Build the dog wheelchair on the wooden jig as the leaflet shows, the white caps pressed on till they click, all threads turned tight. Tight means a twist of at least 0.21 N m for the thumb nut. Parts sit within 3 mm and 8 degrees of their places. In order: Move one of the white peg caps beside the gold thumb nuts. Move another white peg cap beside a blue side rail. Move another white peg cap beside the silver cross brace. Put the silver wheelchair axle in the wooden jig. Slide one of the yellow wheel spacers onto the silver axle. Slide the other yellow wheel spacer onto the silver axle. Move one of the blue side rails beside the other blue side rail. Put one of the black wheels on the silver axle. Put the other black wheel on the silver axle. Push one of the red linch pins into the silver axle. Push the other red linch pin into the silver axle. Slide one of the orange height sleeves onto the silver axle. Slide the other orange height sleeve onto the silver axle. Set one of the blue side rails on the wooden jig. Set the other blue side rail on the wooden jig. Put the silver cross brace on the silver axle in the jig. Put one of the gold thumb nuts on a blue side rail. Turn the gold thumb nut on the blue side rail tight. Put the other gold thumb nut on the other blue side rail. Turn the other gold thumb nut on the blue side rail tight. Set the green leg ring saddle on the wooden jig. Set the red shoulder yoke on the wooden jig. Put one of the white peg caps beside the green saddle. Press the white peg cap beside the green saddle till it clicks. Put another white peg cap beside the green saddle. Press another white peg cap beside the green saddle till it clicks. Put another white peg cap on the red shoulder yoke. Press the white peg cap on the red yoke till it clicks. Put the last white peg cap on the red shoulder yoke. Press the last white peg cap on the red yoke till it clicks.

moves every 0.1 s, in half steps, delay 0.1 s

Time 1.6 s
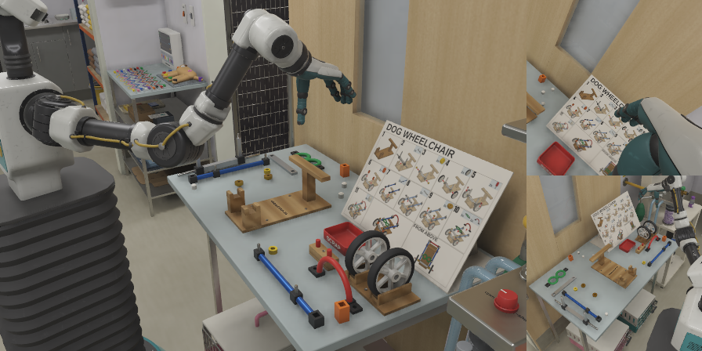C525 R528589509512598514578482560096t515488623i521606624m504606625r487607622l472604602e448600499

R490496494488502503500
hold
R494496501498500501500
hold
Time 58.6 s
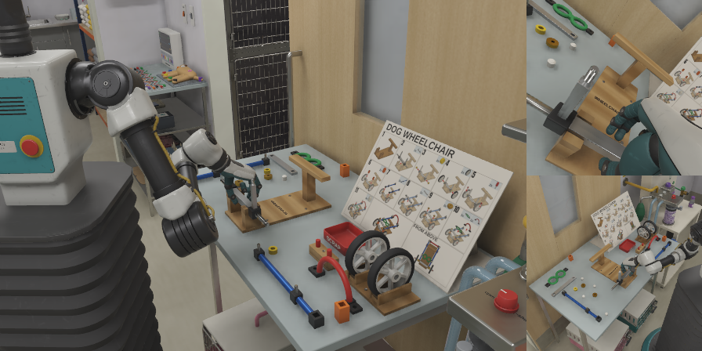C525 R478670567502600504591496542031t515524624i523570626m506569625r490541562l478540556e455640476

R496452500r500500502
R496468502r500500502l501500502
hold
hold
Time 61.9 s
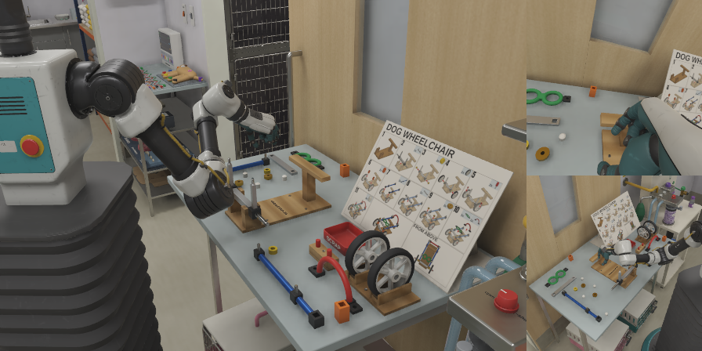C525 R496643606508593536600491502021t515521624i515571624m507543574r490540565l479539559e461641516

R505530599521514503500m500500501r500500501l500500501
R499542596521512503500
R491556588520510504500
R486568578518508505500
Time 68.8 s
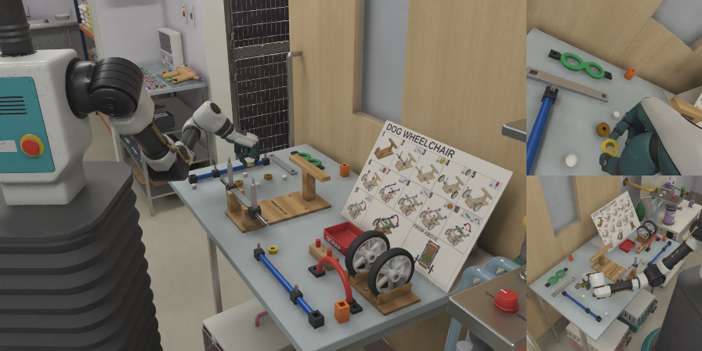C525 R481672634510599503599490507010t516529624i515563625m506544567r490542560l479541554e430635553

R464496471462490494500
R463498469460490495500
R463500469460490495500
R465502468460490495500
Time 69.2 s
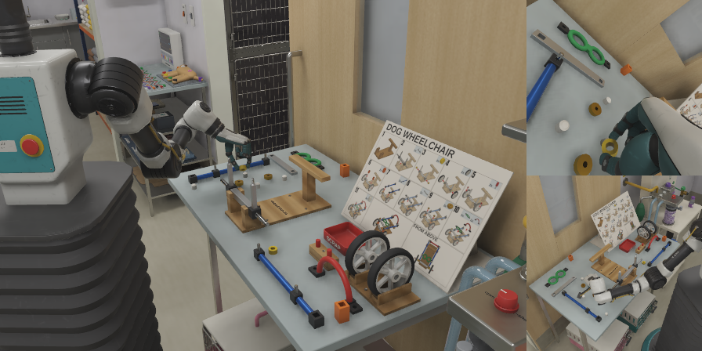C525 R473672626516595474598489518010t516529624i515563625m507544567r490542560l479541554e424633556

R465500468460490495500
R465500468460488495500
R463500469462488494500
R465502468462490494500
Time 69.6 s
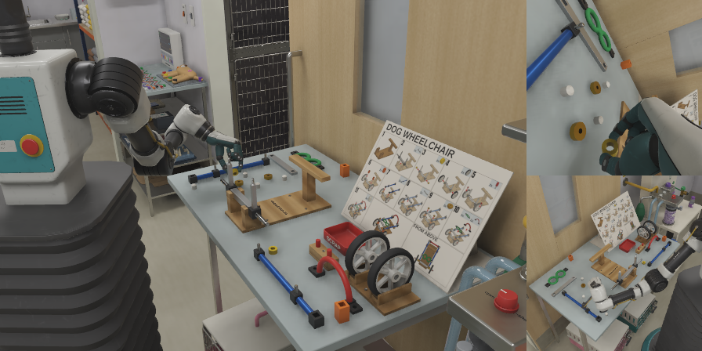C525 R468672620522585452596491527010t516529624i515563625m507544567r490542560l479541554e420632557

R465502468460490495500
R465502468460490495500
R469500473466492494500
R474498477473494495500
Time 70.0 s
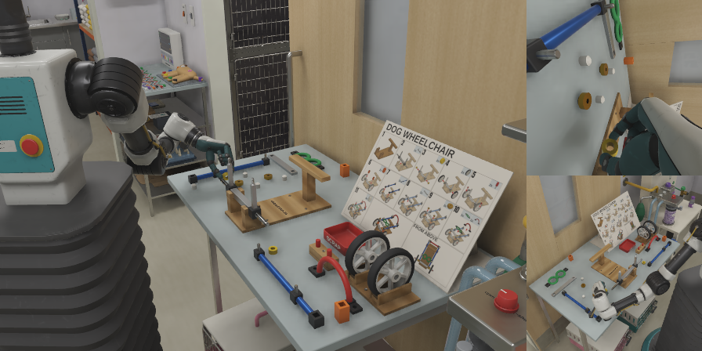C525 R461673613529568433593496537010t516529624i515563625m507544567r490542560l479541554e415632557

R483496484481494498500
R488496488488496499500
hold
hold
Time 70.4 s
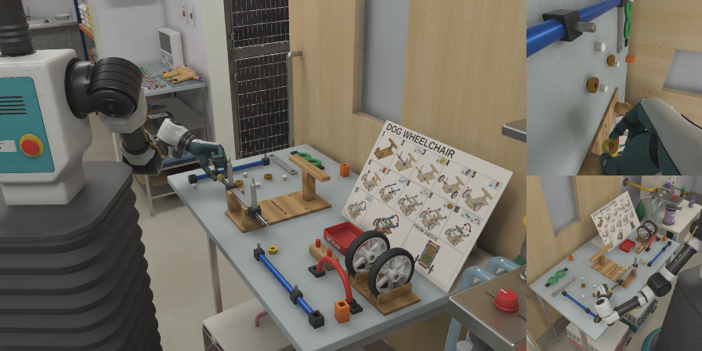C525 R458672609534557425591499541010t516529624i515563625m507544567r490542560l479541554e413632557

hold
R498498496500498500500
R497498495500496500500
R501498488500496500500
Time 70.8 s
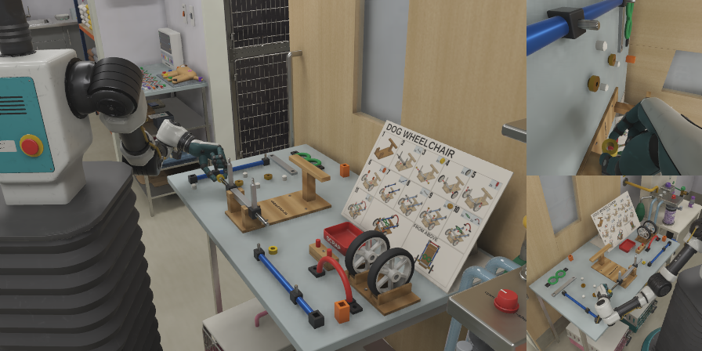C525 R458672609534556425591500541010t516529624i515563625m507544567r490542560l479541554e413632557

R506494484
R508496479
R507496481
R503498488
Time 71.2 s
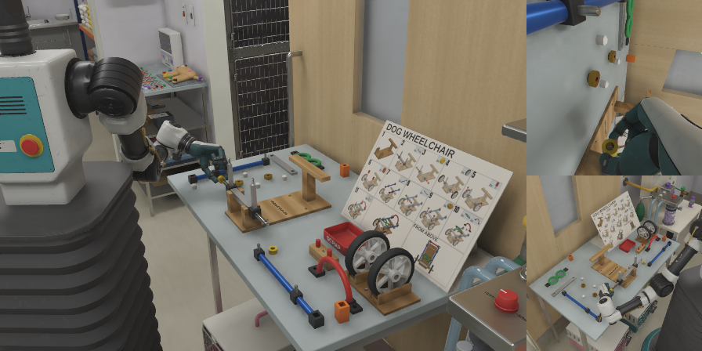C525 R459672605535557425590500543010t516529624i515563625m507544567r490542560l479541554e413635552

hold
hold
hold
hold
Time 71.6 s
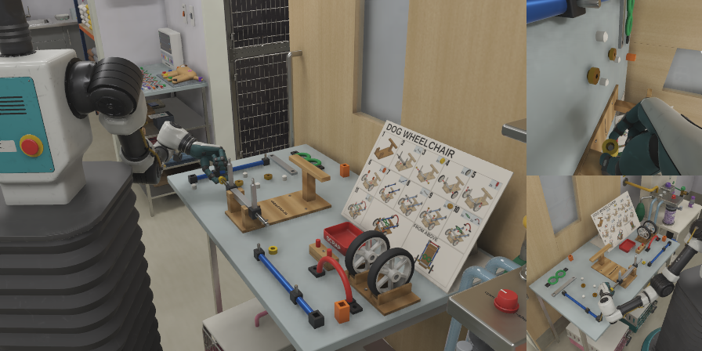C525 R459672605535556425590500543010t516529624i515563625m507544567r490542560l479541554e413636552

hold
R497498499
hold
hold
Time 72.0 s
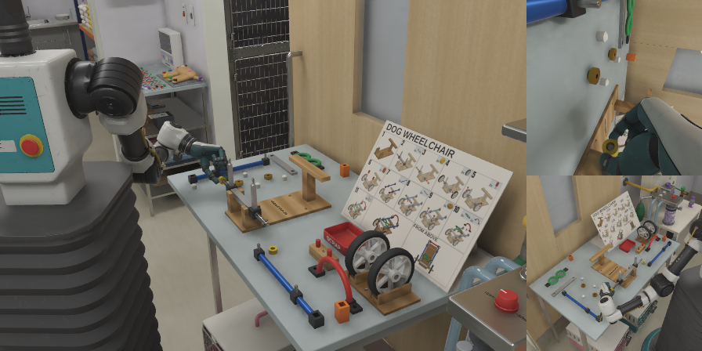C525 R459672605535556425590500543010t516529624i515563625m507544567r490542560l479541554e413636552

R506498484
R511498468
R517496457
R519496456i501495499
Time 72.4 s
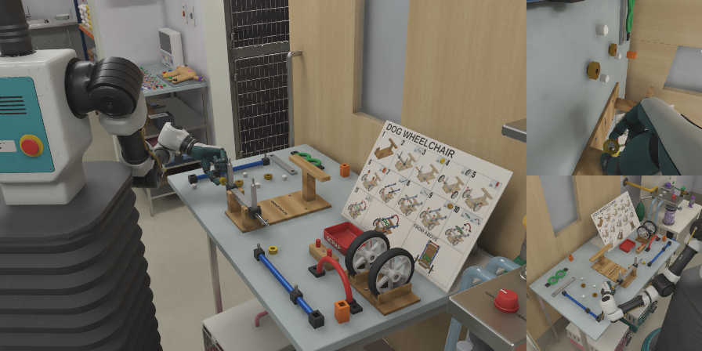C525 R461673601535557425590500543009t516529624i515563625m507544567r490542560l479541554e414638549

R520496457
R517496461
R512496470
R508498479i500496499
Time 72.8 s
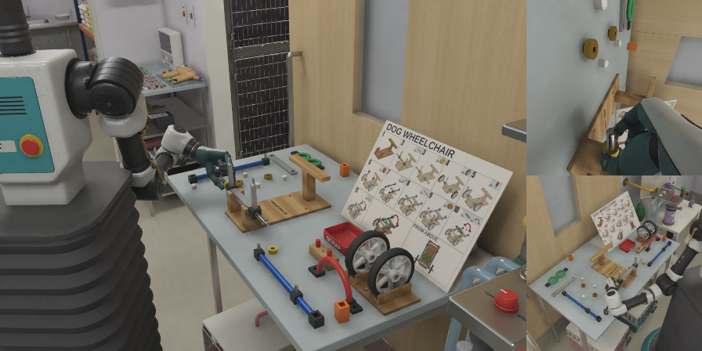C525 R465672593535557426590500543010t516529624i516563625m507544567r490542560l479541554e415643541

R503498488
hold
hold
hold
R499498498t500503500i500497499
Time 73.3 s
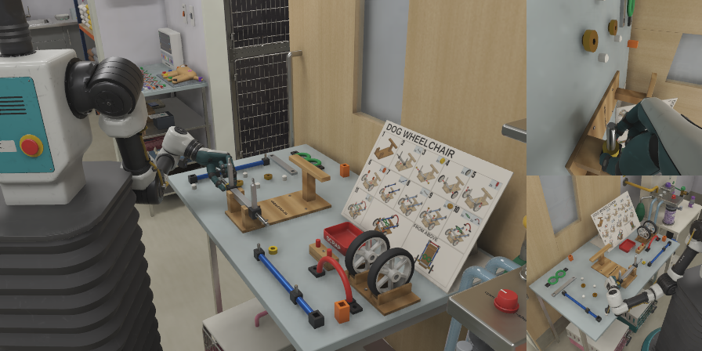C525 R466673591535556425590500543010t516529624i515563625m507544567r490542560l479541554e416644539

Rt500501500i500499500
Rt500499500i500501500
Rt500497500i500504500
Rt500495500i500505500
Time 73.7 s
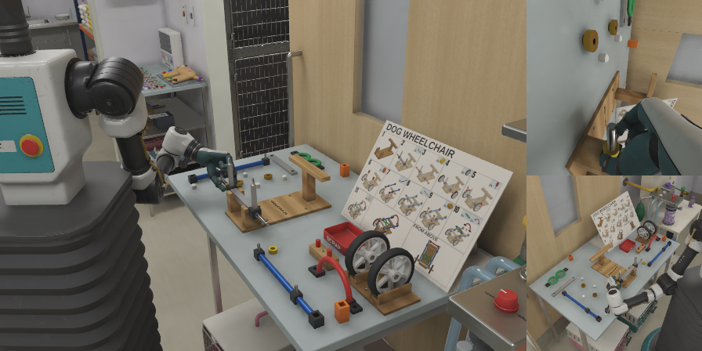C525 R466673591535556425590500543011t516528624i515563626m507544567r490542560l479541554e416644539

Rt500493500i500508500m500500502r500500502l500500502
Rt500497500l500499504
Ri500503500
R496494502m499499505r500500502l501499503
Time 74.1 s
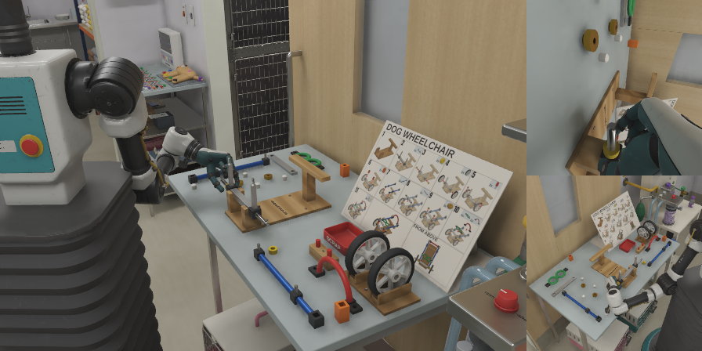C525 R466673591535556425590500543021t516522624i515571625m507544569r490542562l478540557e416644539

R492482511r500500502
R487466519t499500500r500500502
R485458525r500500502l500500501
R485460525
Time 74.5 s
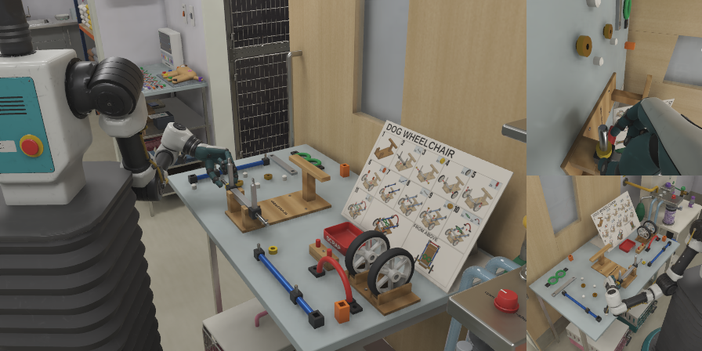C525 R465669594535556425590500543020t515523624i515571626m506543573r490542564l479539559e416643541

R490474516r500499501
Rr500499501
Rm500501501
hold
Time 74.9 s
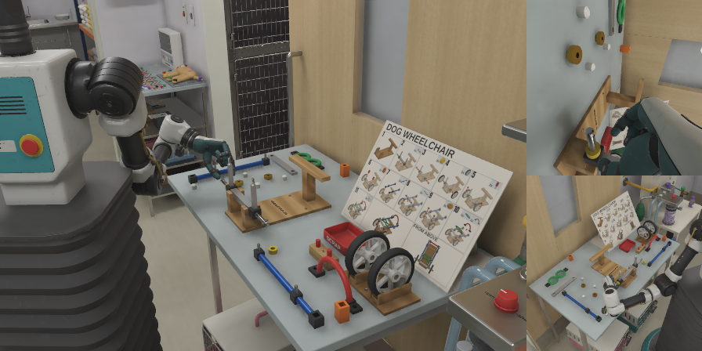C525 R463665597535556425590500543020t515523624i515571626m506543573r490541565l478539560e415641545

hold
hold
hold
hold
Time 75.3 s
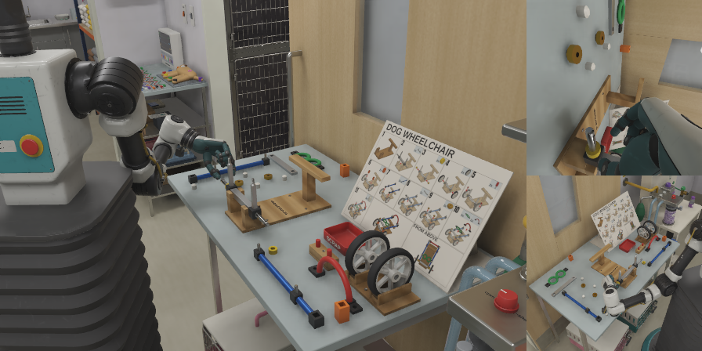C525 R463665597535556425590500543020t515523624i515571626m506544574r490541566l478539560e415641545

hold
R502490504500492500500t500495500i500504500
R507484510501482502500
R510478515502470504500
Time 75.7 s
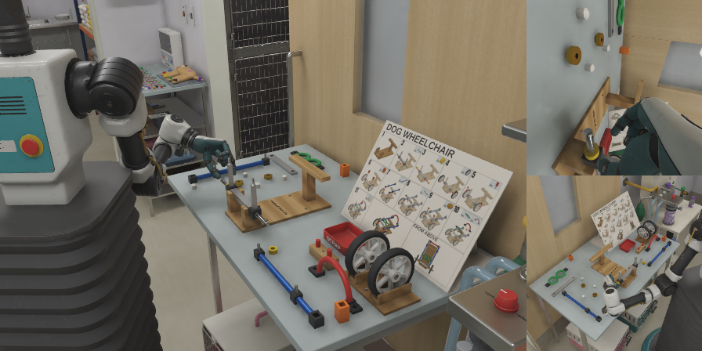C525 R464664598538556427589500546023t515521624i515573626m506544574r490541566l478539560e415641544

R513474518502464504500
R515470522500462504500
R517470523499460503500
R517470523501460502500
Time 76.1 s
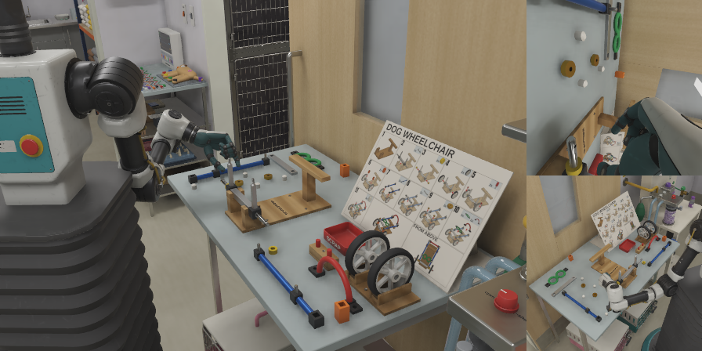C525 R468659603552558438575503566027t515518624i515575626m506544574r490541566l478539560e414643540

R517472521502460504500
R517470521500460504500
R516470519500460504500
R517468521502462504500
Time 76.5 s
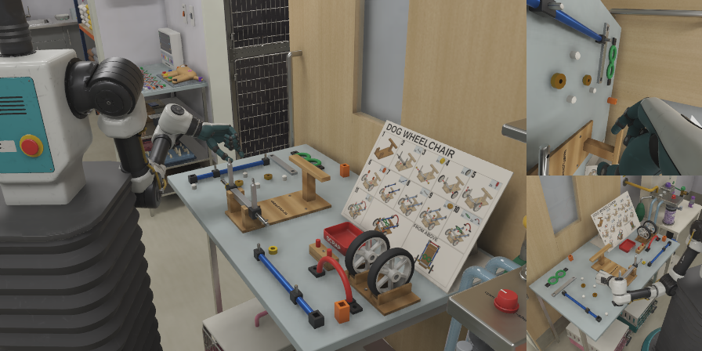C525 R472654608566560455554504584027t515518624i515575626m506544574r490541566l478539560e415645536

R518470520502462504500
R518470520502460504500
R518472520500460504500
R515474517499466503500
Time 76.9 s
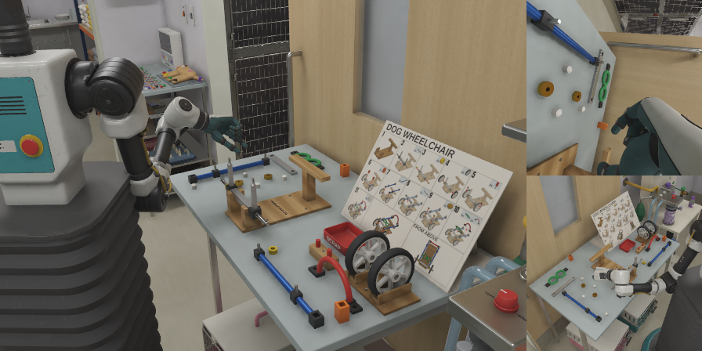C525 R476649613574562475529505596027t515518624i515575626m506544574r490541566l478539560e419647533

R511478515501474502500
R507484510501482502500
R504488505501488502500
hold
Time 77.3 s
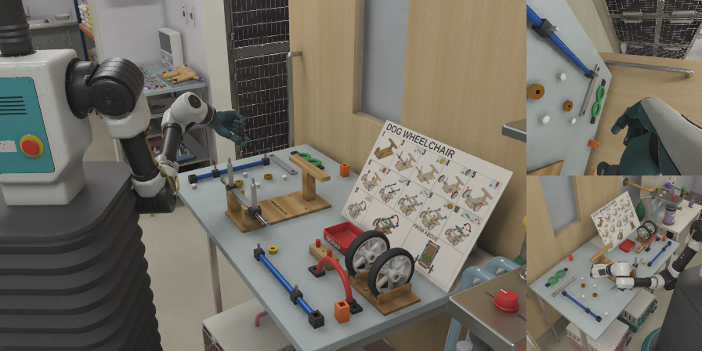C525 R479646617576563487512505599027t515518624i515575626m506544574r490541566l478539560e424647531

hold
hold
hold
hold
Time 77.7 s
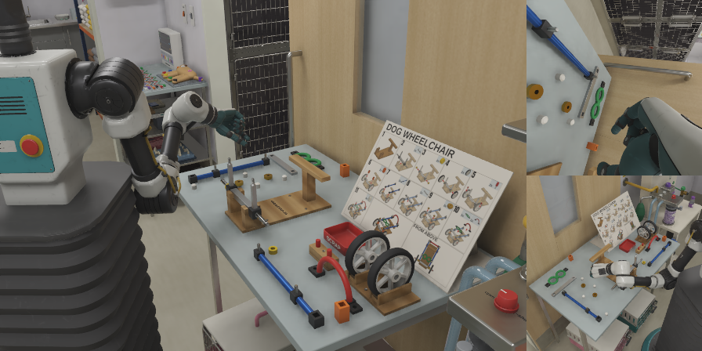C525 R479645617576564489511505599027t515518624i515575626m506544574r490541566l478539560e425647531

hold
B498500495
B495500484
B490500469
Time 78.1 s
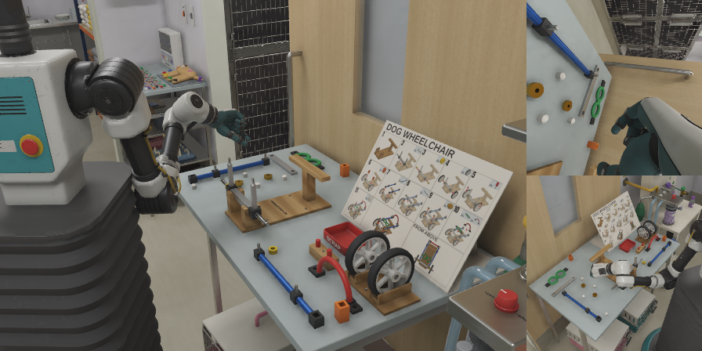C525 R481646614576564487513505599027t515518624i515575626m506544574r490541566l478539560e426647529

B485501455
B481501443
B479501435
B477501429
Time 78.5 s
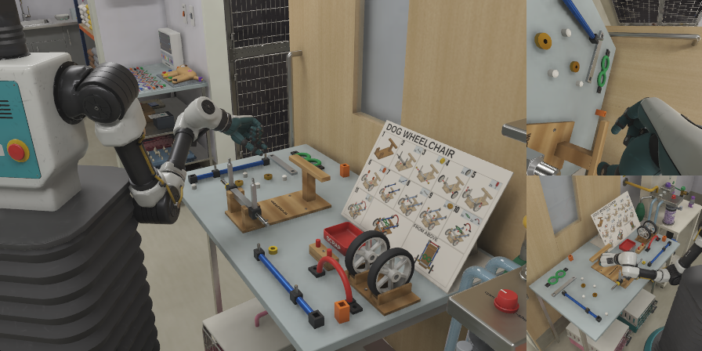C525 R494645592574564477526505596027t515518624i515575626m506544574r490541566l478539560e428648518

B476501427
B476502428
B478502431
B480501438
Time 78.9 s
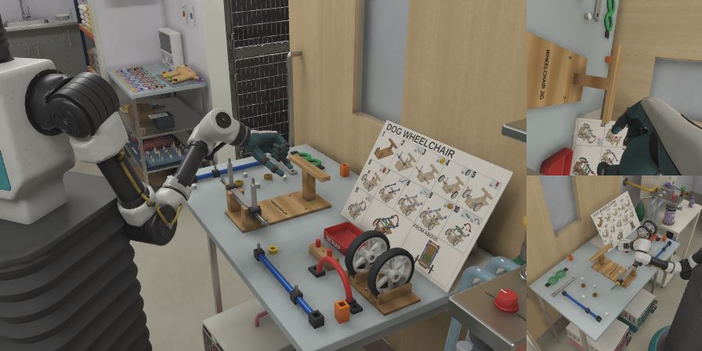C525 R509645554567564462546505589027t515518624i515575626m506544574r490541566l478539560e428647497

B483501448
B487501460
B492500473
B497500488
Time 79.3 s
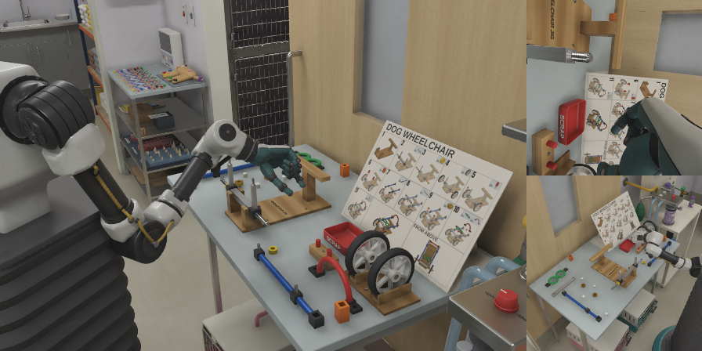C525 R514645527561564453558505581027t515518624i515575626m506544574r490541566l478539560e425647481

hold
hold
hold
hold
